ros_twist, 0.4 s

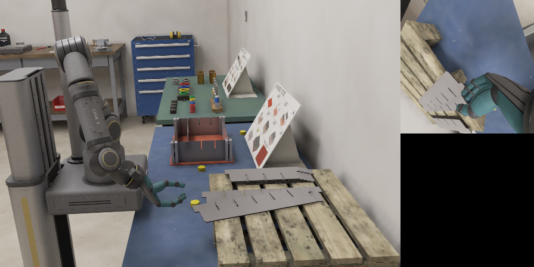R 303 -232 943, 97 23 0, 0 0 -100, 18, tips 13 24 104, 20 55 105, 5 54 105. Base. Camera 331 -1241 1444, 3 95 -32, 100 -4 -3

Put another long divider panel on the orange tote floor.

twist: {linear: {x: 0.021, y: 0.004, z: -0.108}, angular: {x: 0.00, y: 0.00, z: 0.00}}
gripper: {position: 0.018}
thumb: {thumb_x: 0.000, thumb_y: 0.000, thumb_z: 0.000}
index: {index_x: 0.000, index_y: 0.000, index_z: 0.000}
middle: {middle_x: 0.000, middle_y: 0.000, middle_z: 0.000}
cmd_vel: {linear: {x: 0.000, y: 0.000}, angular: {z: 0.000}}
